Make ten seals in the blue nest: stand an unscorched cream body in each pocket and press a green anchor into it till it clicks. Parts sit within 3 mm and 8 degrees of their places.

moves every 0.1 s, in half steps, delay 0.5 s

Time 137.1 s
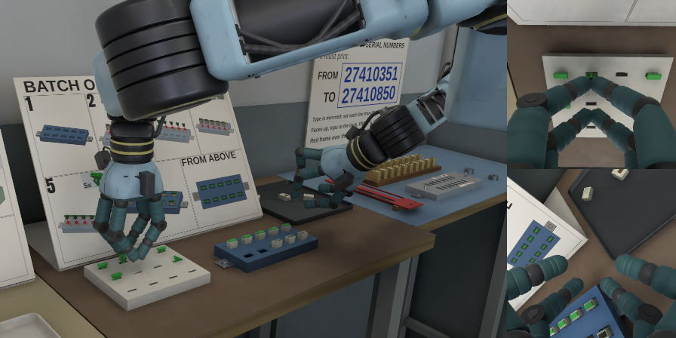C516 R532577499446570547580559505037t519474611i519527611m481517631r481484631e613520526 L463584437500600500573500569000t518506631i519492631m481494631r481506631e484509366

R528508575443560498500 L632478565
R528508575446562497500 L641482570
R524510572447564494500 L642486572500498500500
R523512569451566493500 L641490570
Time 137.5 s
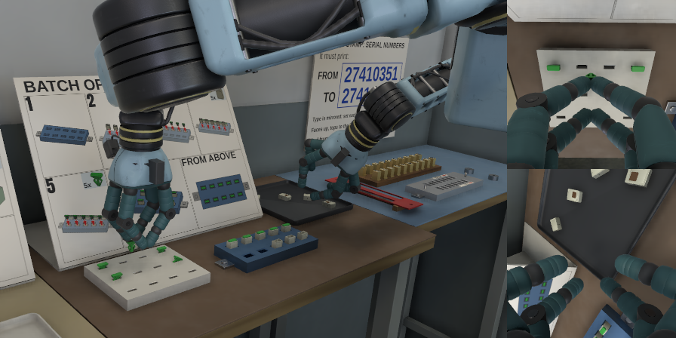C516 R537579513455582534573556460037t519474611i519527611m481517631r481484631e624507530 L469580440500600500572500569000t518506631i519492631m481494631r481506631e484508367

R521514563452570490500 L643494569
R516516558456572488500 L643498569
R512520547461570491500 L643502569
R508522538471566493500 L637506565
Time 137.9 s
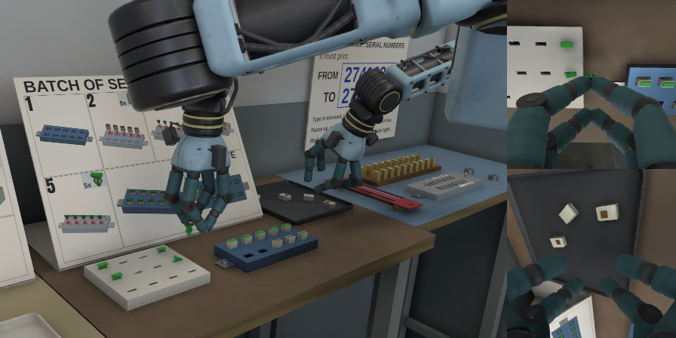C516 R542581525466592520551536422037t519474611i519527611m481517631r481484631e629499531 L492576452500600499572501569000t518506631i519492631m481494631r481506631e485510377

R501520523481552495500 L615510555
R498516512488538498500 L586514539
R499510503496522500500 L548512521
hold
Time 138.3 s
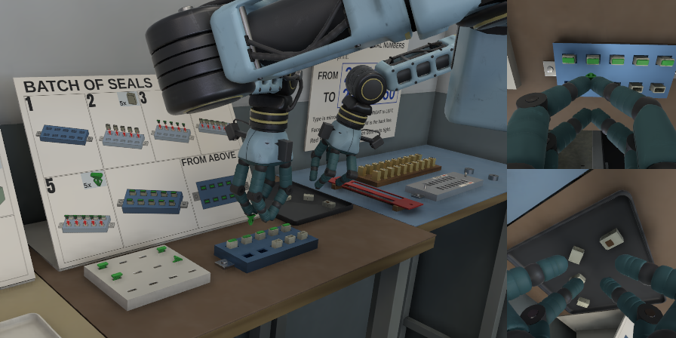C516 R545584536476597506515510402037t519474611i519527611m481517631r481484631e628498532 L516576465500600499572501570000t518506631i519492631m481494631r481506631e492513393

hold
L501500497
hold
hold
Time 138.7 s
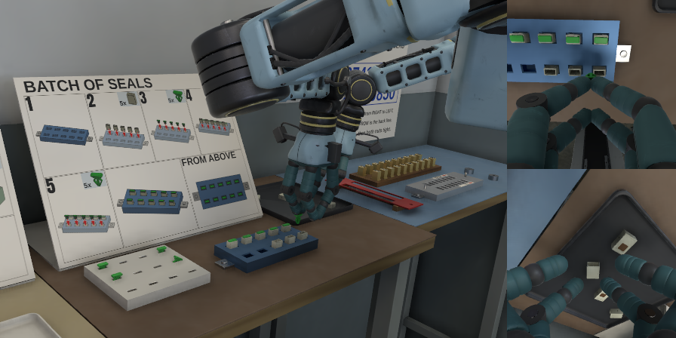C516 R546587539479598502491500400037t519474611i519527611m481517631r481484631e626500532 L531578472500600499572501569000t518506631i519492631m481494631r481506631e499515403

L501498497
hold
R498498496 L498498494
hold
R498498496
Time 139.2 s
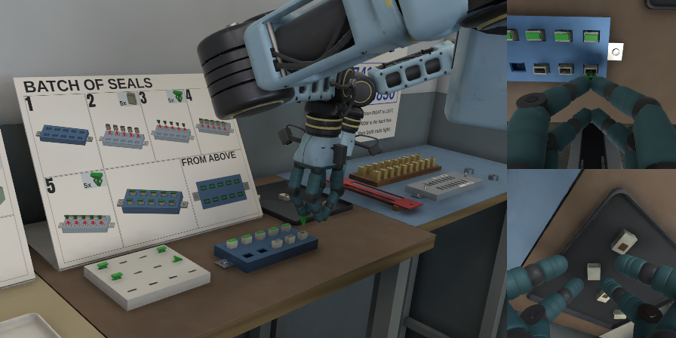C516 R546588539479598503488500401037t519474611i519527611m481517631r481484631e626501532 L533579473500600499572500569000t518506631i519492631m481494631r481506631e501515404

hold
hold
R499506494 L503508497501502502500t500487493i500519490m500517490r500482490
R499516492 L505516496t500485491i500523487m500521487r500479487
R499522492 L504518494t500484491r500478487
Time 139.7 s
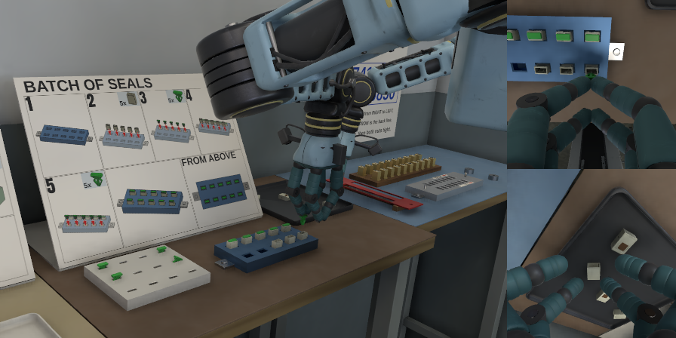C516 R545588539479598503488500401037t519474611i519527611m481517631r481484631e626501532 L533579473500600500572500569000t518506631i519492631m481494631r481506631e500515404

R500520496 L502516495502502499500m500521487
R500514496 L501512497i500523486
R501510497 L501510497
L501510497
L501510497
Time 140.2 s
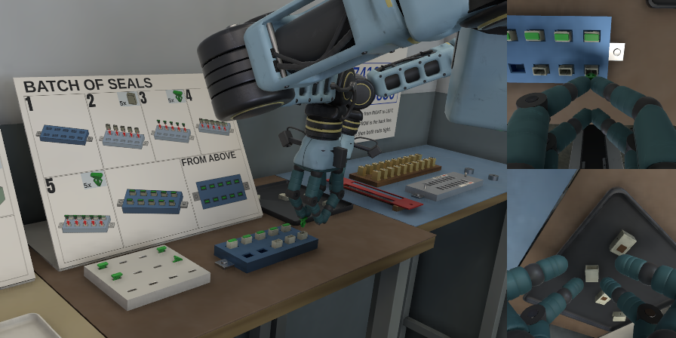C516 R545590538479598503488500401037t519474611i519527611m481517631r481484631e625502531 L533581473499600500573501569000t518506631i519492631m481495630r481505630e501516404

hold
hold
hold
hold
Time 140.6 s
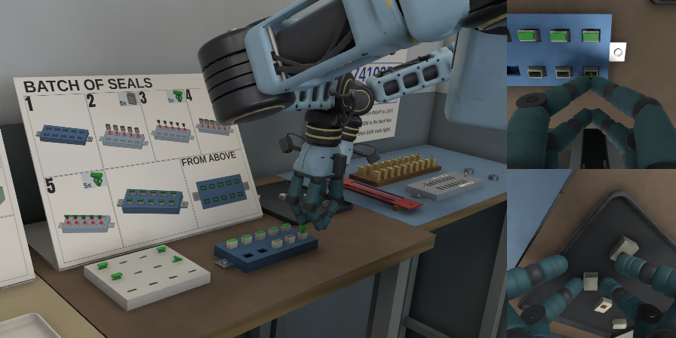C516 R545592538479598503488500401037t519474611i519527611m481517631r481484631e624504531 L533583473500600500573500568000t518506631i519492631m481495630r481505630e501517403

L501508497
L498514496500498500500
L500520496
L501518497
L501512497
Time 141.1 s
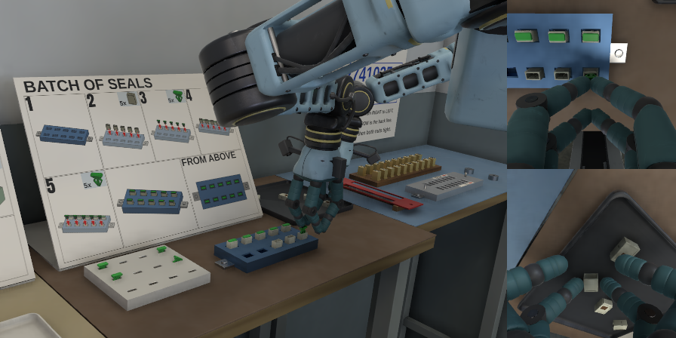C516 R545593538479598503488500401037t519474611i519527611m481517631r481484631e624504531 L533584473500600500573500568000t518506631i519492631m481495630r481505630e501517403

hold
hold
hold
Rm500491497r500509497
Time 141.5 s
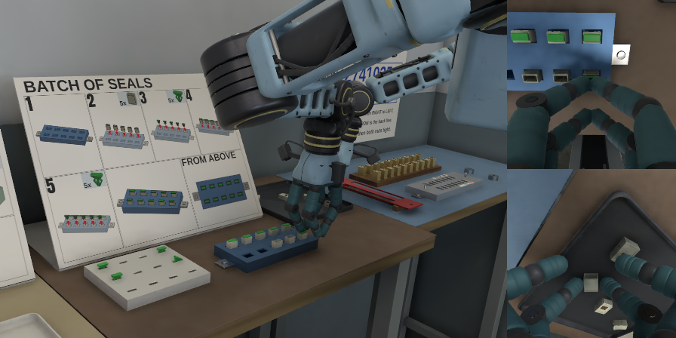C516 R545593538479598503488500401037t519474611i519527611m481517631r481484631e624504531 L533586473500600500573500569000t518506631i519492631m481495630r481505630e502518403

L498508496
Rm500491497r500508497
Rm500491496r500507497
Rm500491496r500507498
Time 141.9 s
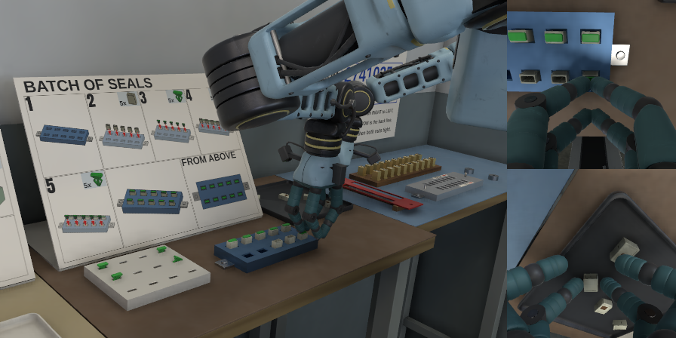C516 R545593538479598503488500401037t519474611i519527611m481517631r481484631e624504531 L533586473499600501573500569000t518506631i519491631m481495630r481505630e502518403

Rm500491496r500507498
hold
R499500498m500492496
hold
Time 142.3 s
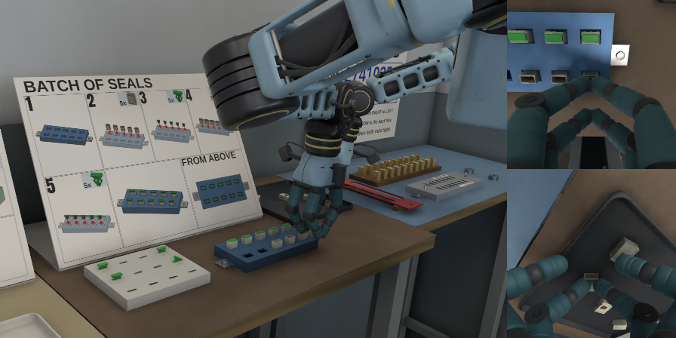C516 R545592538479598503488500401037t519474611i519527611m481508628r481491628e624504531 L533586473499600501573500569000t518506631i519492631m481495630r481505630e502518403

hold
R499484483500498500500m500496498r500505498 L498500496497500499500t500486493i500521489m500519489r500481489e504508500
R498468466504490500500 L501494497t500493496i500513494m500510494r500490494
R492458445514466503500 L501486497t500501499i500502499m500499499r500501499
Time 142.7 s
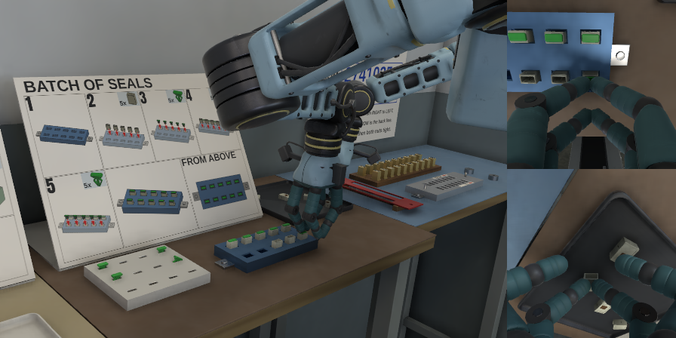C516 R545592538479598503488500401037t519474611i519527611m481507628r481491629e624504531 L533586473499600501573500569000t518506631i519492631m481495630r481505630e502518403

R487458429528440505500 L500480496t500504501i500498501m500495501r500505501
R479464420538422508500 L491476489t500505501
R474470415544418505500 L479478481i500497501
R467476412545418504500 L458480468t500501500
R462478412546420502500e465530500 L437484455i500499500m500499500
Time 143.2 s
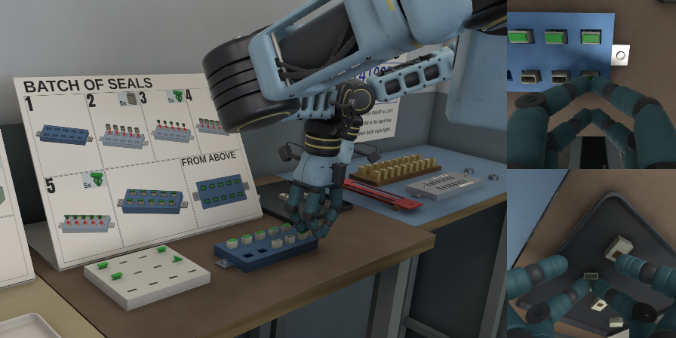C516 R545591536479598503489501401037t519474611i519527611m481507628r481491629e625503531 L533586473500600500572500569000t518506631i519491631m481495630r481506630e502519403

R459480411549420498500 L418486442
R459480409551422498500 L408486433
R458482407554426494500 L404488428
R458484407553428492500 L401490427
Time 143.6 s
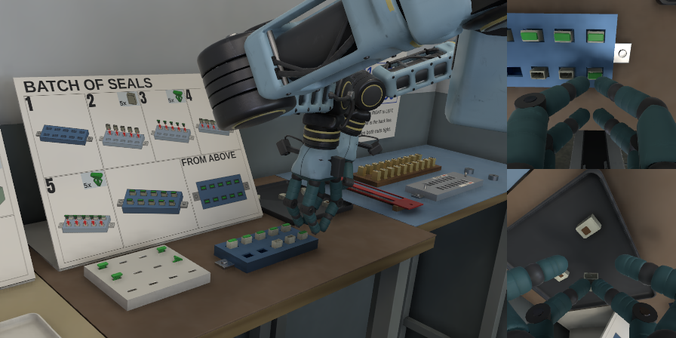C516 R542584524473595512528520406037t519474611i519527611m481507628r481491629e626502531 L532583472500600500573500569004t518511631i519490631m481491631r481510631e500518402

R457484405556430489500 L401494427
R457486405557432486500 L401496427
R456488403559436486500 L401496427497500499500
R457492401560438483500 L399496428
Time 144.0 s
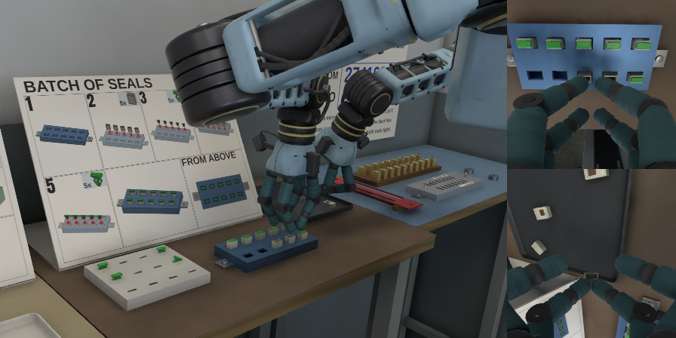C516 R534580508463589526570545444037t519474611i519527611m481507628r481491629e616511530 L517580462500600500573500569005t518511631i519489631m481490631r481510631e491515388

R459494400562440482500 L399498428
R460496402561442480500 L400500430
R461500404562446478500 L402502429
R464504407564450477500 L404502428
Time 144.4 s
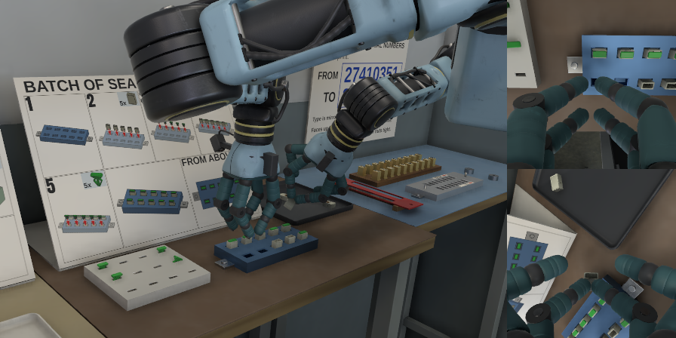C516 R527578495457583536585550487037t519474611i519527611m481507628r481491629e605519527 L502579451500600500573500569005t518511631i519489631m481490631r481510631e486512377

R467510412563456479500 L410506432
R472516420556464484500 L419508439
R482518443541478493500 L437512455498498501500
R493518464526490500500 L459512470
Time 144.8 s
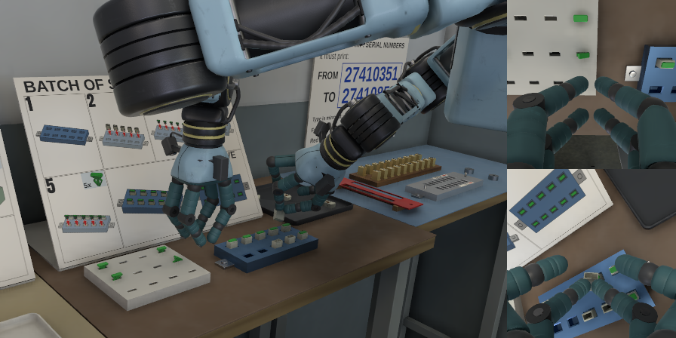C516 R520577478450573547586537535037t519474611i519527611m481507628r481491629e585527518 L485579439501600500573500569005t518511631i519489631m481490631r481510631e484508364

R500512485512498503500 L480508485
hold
R502500499
hold
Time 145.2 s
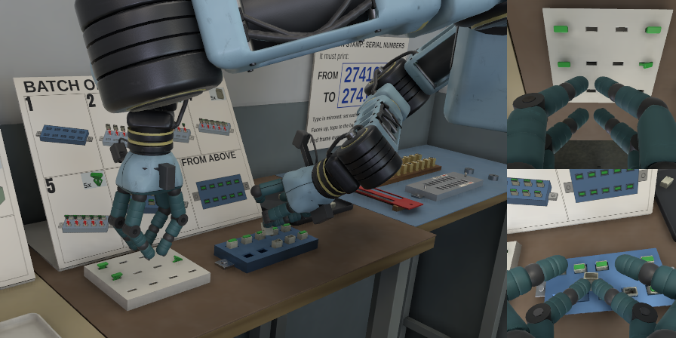C516 R513579462444558559574504567037t519474611i519527611m481507628r481491629e566530499 L467580426501600500573500569005t518511631i519489631m481490631r481510631e484506354

hold
hold
hold
hold
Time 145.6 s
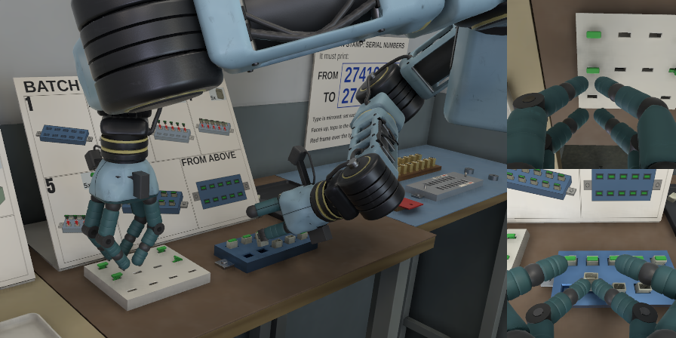C516 R512580459442552562573499569037t519474611i519527611m481507628r481491629e564531495 L463582424501600499572500569005t518511631i519489631m481490631r481510631e484506353

R504500505 L503500503
L504500505
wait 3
R506504499496498500500 L503510501501502502500
R509508501495494498500 L503522501503502501500
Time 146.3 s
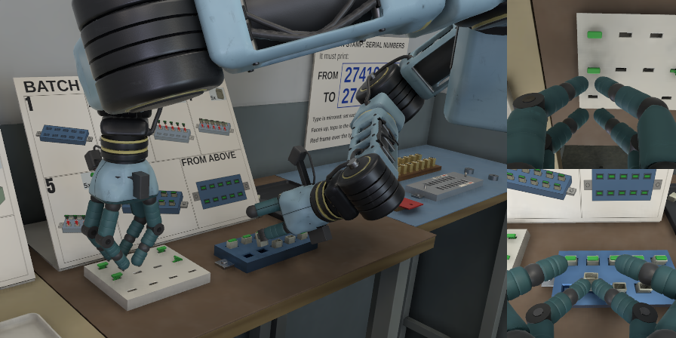C516 R512580459442552562573500569037t519474611i519527611m481507628r481491629e565531496 L463582424501600499572500569005t518511631i519489631m481490631r481510631e484506354

R506512504495494498500 L504528500
R502512506 L503526501
R500512504502498504500 L502518499
R503510501508500509500 L502512499
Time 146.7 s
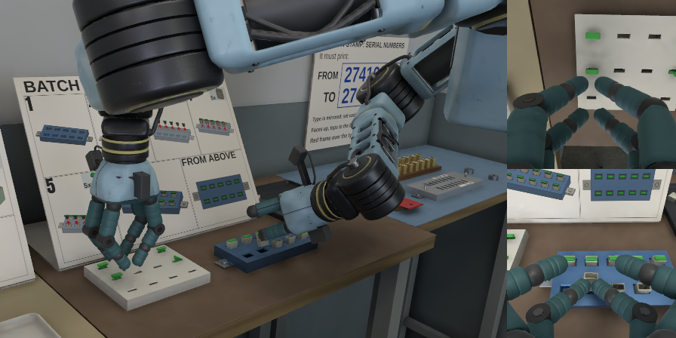C516 R512581459442553562573500569037t519474611i519527611m481507628r481491629e565531496 L463582424500600499572500569005t518511631i519489631m481490631r481510631e484506354

R507508495519500518500 L502506499
R511508491528500525500
R512508488530500530500e503528451
R512510488530500530500e530546452
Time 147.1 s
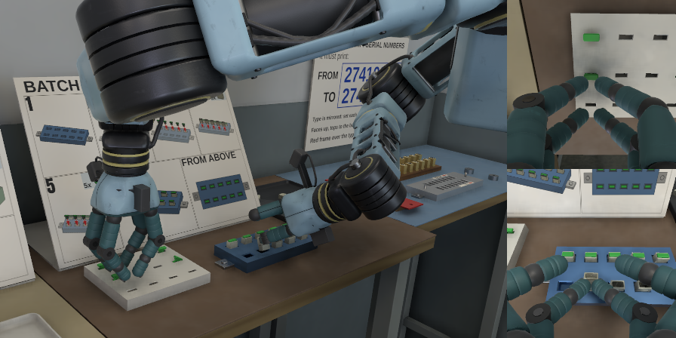C516 R512583460440554559571501571037t519474611i519527611m481507628r481491629e566531497 L464586424500600500573500569005t518511631i519489631m481490631r481510631e484508354

R511510491524500525500e538544462
R511508495518500516500e530532474
R507504497
hold
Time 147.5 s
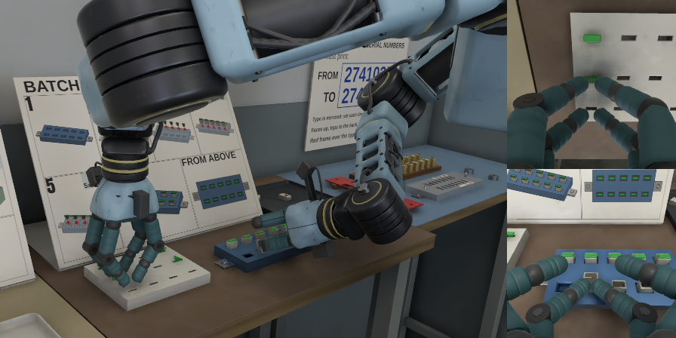C516 R513584459434538565571500571037t519474611i519527611m481507628r481491629e565534491 L463588424500600500573500569005t518511631i519489631m481490631r481510631e484508355

hold
R503500501
hold
hold
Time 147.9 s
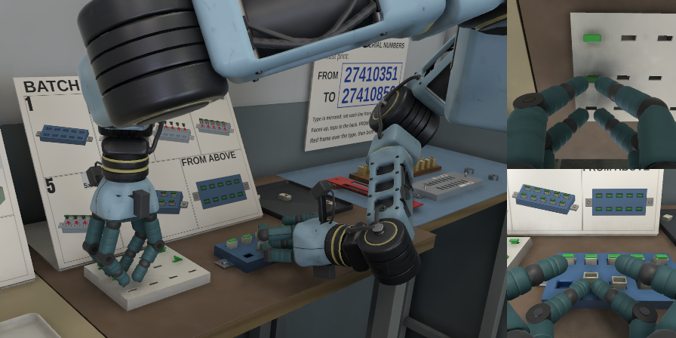C516 R514585458431522569571500571037t519474611i519527611m481507628r481491629e570540486 L463588424500600500573500569005t518511631i519489631m481490631r481510631e484508355

Rm500502500r500498500
R503500501501500502500
hold
Rm500503501r500498500
Rm500505502r500496501
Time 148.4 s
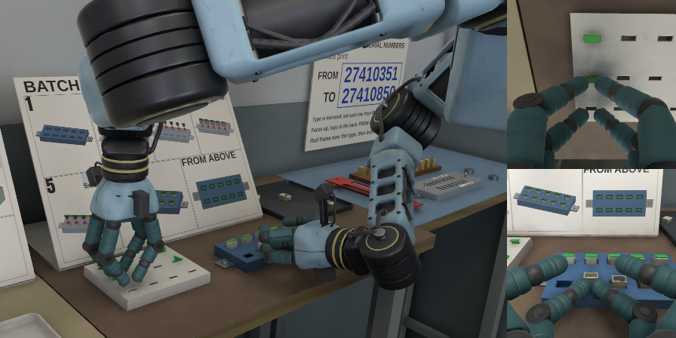C516 R514585457431522569571500571037t519474611i519527611m481507628r481491629e570540486 L463588424500600500573500569005t518511631i519489631m481490631r481510631e484508355

Rr500495502
Rm500505501
Rm500504501r500496501
Rm500503501
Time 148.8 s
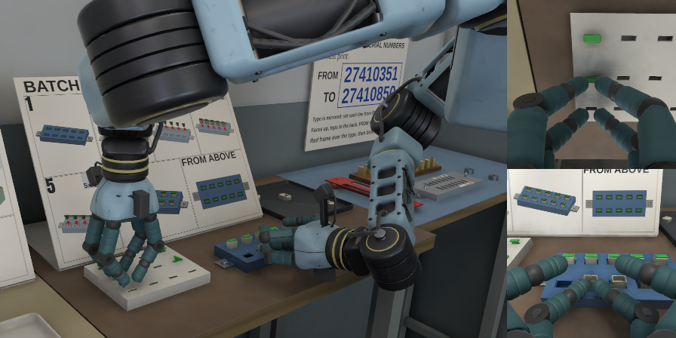C516 R514586458431521569571500571037t519474611i519527611m481509628r481490629e570540486 L463588424500600500573500569005t518511631i519489631m481490631r481510631e484508355

hold
Rm500501501
hold
hold
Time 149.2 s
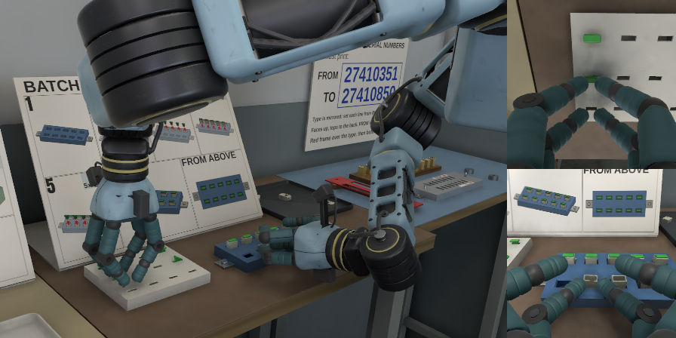C516 R514586457431521569571500571037t519474611i519527611m481514630r481485631e570540486 L463588424500600500573500569005t518511631i519489631m481490631r481510631e484508355

R506482508491500495500 Lt500495500i500506500m500505500r500495500
R512466517479500496500e512490547
R518462527452508514500 Lt500495500i500506500m500505500r500495500
R525470533426520536500 Lt500498499i500504498m500503498r500496498
R528482536409534552500e596526550 Lt500495497i500509495m500508496r500492496
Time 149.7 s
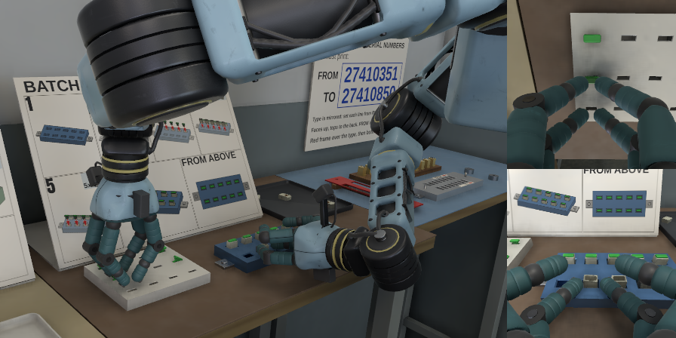C516 R514586457431521569571500571037t519474611i519527611m481517631r481483631e570540486 L463588424500600500573500569005t518511631i519489631m481490631r481510631e484508355

R530488535403542559500e616532537 Lt500492495i500513492m500512493r500488493
R531494537402548562500 Lt500492496i500513493
R533496536404552561500
R531500532405556558500 L502494499
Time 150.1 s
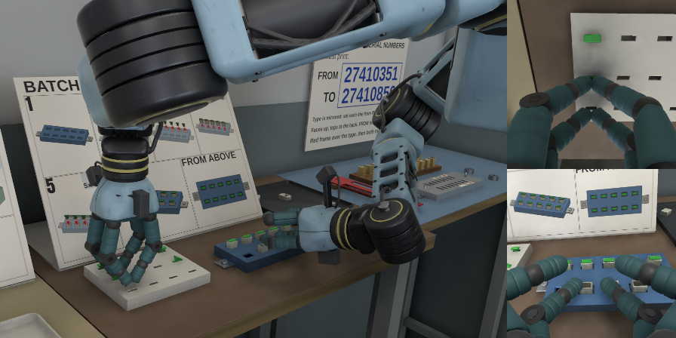C516 R516581460432531566572514568037t519474611i519527611m481517631r481483631e572539492 L463588424500600500573500569000t518507632i519493632m481493632r481507632e484508354

R532502528406558555500 L502488499
R530504524407562553500 L502480499
R531504522408566550500 L502476499
R530502520409570548500 L502478499
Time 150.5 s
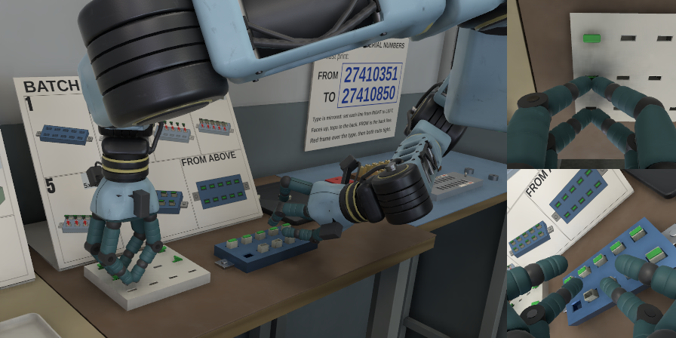C516 R521580466434545560570566526037t519474611i519527611m481517631r481483631e589543500 L464588424500600500573500569000t518507631i519493631m481494630r481506630e484508354

R528502519410574545500 L503480501
R525500518412576542500
R524500516413580540500 L503492501
R522496517416582538500 L505492502
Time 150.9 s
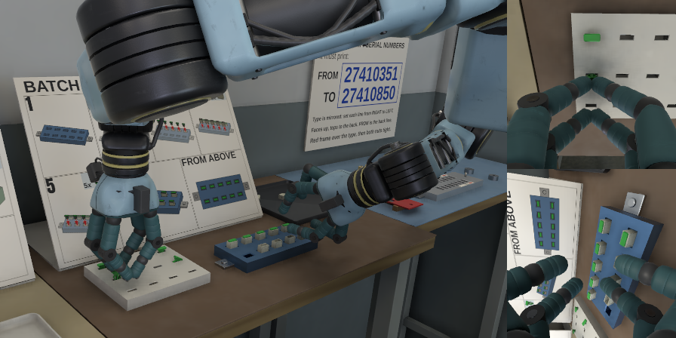C516 R526580471438559553538581454037t519474611i519527611m481517631r481483631e606544503 L463585424500600500573500569000t518507631i519493631m481494630r481506630e484507354

R521494517417586536500 L511486506
R517492519420588532500 L526480515
R516490522421590529500 L538480523
R513488525424594526500 L551480533
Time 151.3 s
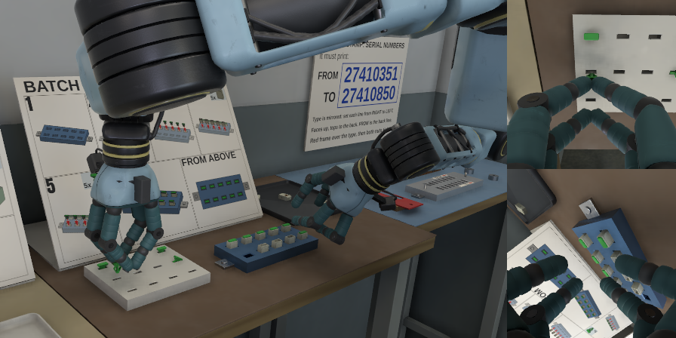C516 R530581473443569546496553415037t519474611i519527611m481517631r481483631e614543503 L464583424500600500573500569000t518507631i519493631m481494630r481506630e484507353

R510486528427596523500 L558484538
R507486532427598518500 L561486541
R507486536431600517500 L563488540
R505486541434602513500 L563490540
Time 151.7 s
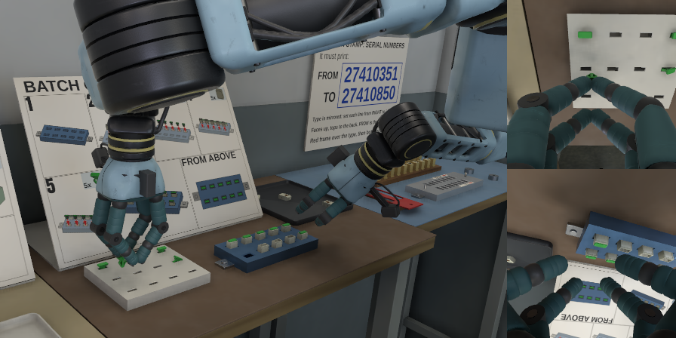C516 R534580477450579535440497420037t519474611i519527611m481517631r481483631e626543499 L467580426500600500573500569000t518507631i519493631m481494630r481506630e484506354

R503486547437604510500e485524445 L565492540
R501488554439606505500e468526446 L565492540
R499490559440608502500e452528444 L563494540
R496492563444610500500 L564494542
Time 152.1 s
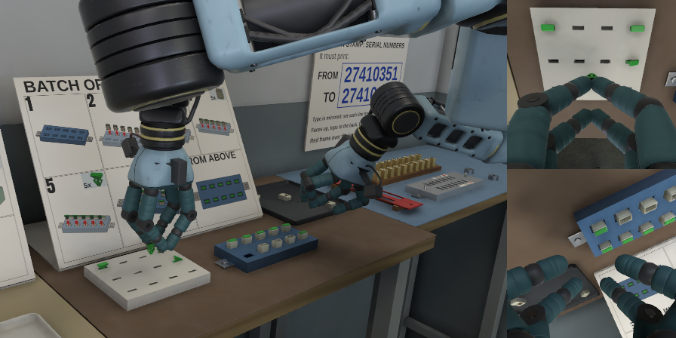C516 R535578481457586526412466466037t519474611i519527611m481517631r481483631e629545493 L475578432500600500573500569000t518507631i519493631m481494630r481506630e483507357

R495494565446610497500 L564494542
R494498568451612493500 L566494541
R493500570454612489500 L563496540
R490506572456612484500 L563498540
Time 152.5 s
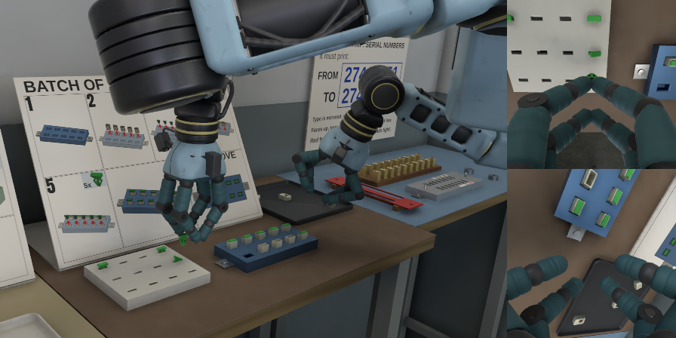C516 R535576491467593514418464545037t519474611i519527611m481517631r481483631e626550480 L487577440500600500573500569000t518507631i519493631m481494630r481506630e484508365

R484510574459612481500 L563498540
R480512574462612477500 L564498542
R473514575467614475500 L566500541
R468518573470614471500 L565500540
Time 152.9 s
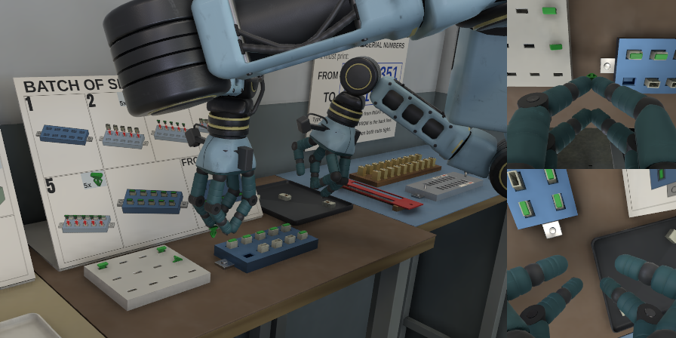C516 R535576502476597503465488593037t519474611i519527611m481517631r481483631e612553471 L498576447500600500573500569000t518507631i519493631m481494630r481506630e485510373

R459522572473614468500 L565500540
R449524568477612466500 L563502540
R437524566482612464500e402440562 L563504540
R426526567488612468500 L560506537
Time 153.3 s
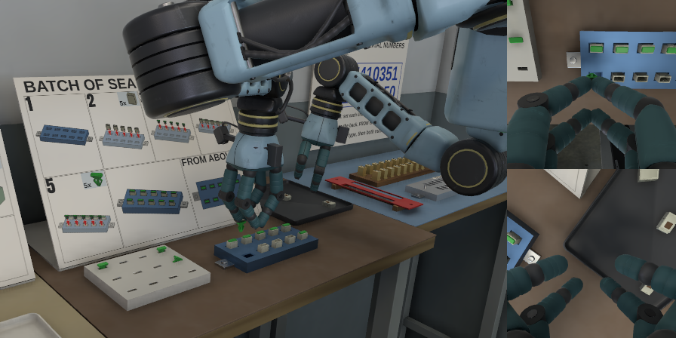C516 R532578513485599492522511597037t519474611i519527611m481517631r481483631e597553470 L507576454500600500573500569000t518507631i519493631m481494630r481506630e486512379

R422524566496608471500 L554508534
R431520558502590480500 L541510524
R445512545504568485500 L528510514
R469504529506540493500 L516506506
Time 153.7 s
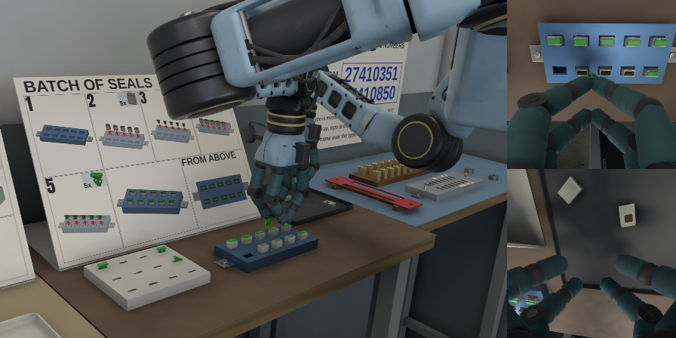C516 R525583525495598481580516559037t519474611i519527611m481517631r481483631e578547476 L518576461500600499573500569000t518507631i519493631m481494630r481506630e490513389

L507502501503500501500
R497496508
hold
R503498501502500499500
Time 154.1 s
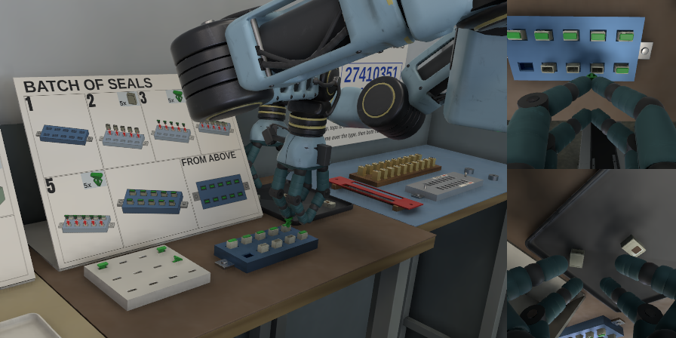C516 R513587535499597477600502503037t519474611i519527611m481517631r481483631e564535487 L526578466500600499573500569000t518507631i519493631m481494630r481506630e495515397

hold
hold
hold
R501498497
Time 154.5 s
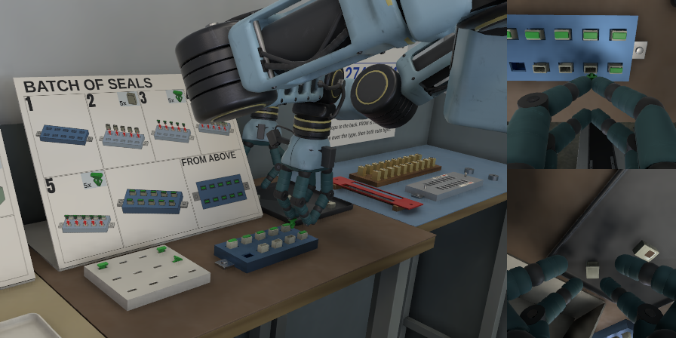C516 R510588538498598479600500490037t519474611i519527611m481517631r481483631e561530491 L527578467500600500573500569000t518507631i519493631m481494630r481506630e496516398

hold
L499500494
hold
L498500494498500501500
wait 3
R503508497501502502500 L502508499502500499500t500491495i500516492m500513493r500487493
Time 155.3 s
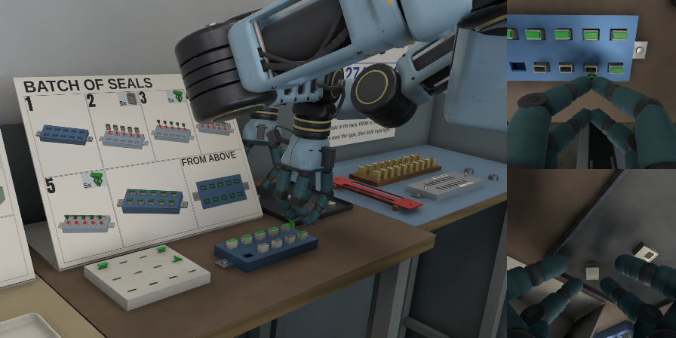C516 R510588538498598479600500490037t519474611i519527611m481517631r481483631e561530491 L527579467500600500573500569000t518507631i519493631m481494630r481506630e496516397

R505516496503502501500 L503516501t500486492i500522487m500520488r500480488
R505520496 L502518499i500523486m500521488r500479488
R503520497 L504516498
R503514497 L501512497t500485493r500479488
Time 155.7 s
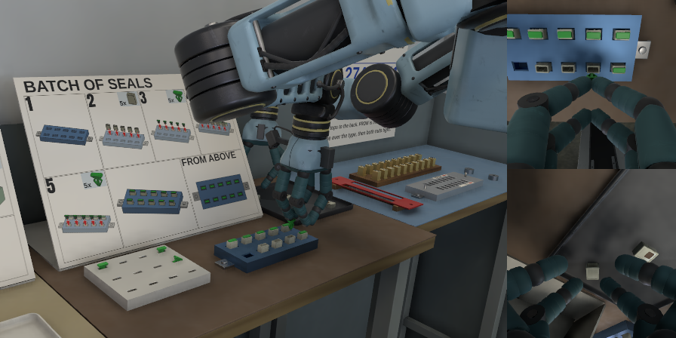C516 R510588538498598479600500490037t519474611i519527611m481517631r481483631e561530491 L527579467500600499573501569000t518507631i519493631m481494630r481506630e496515398

R501510497 L501510497
L501510497
R501502497 L501510497
hold
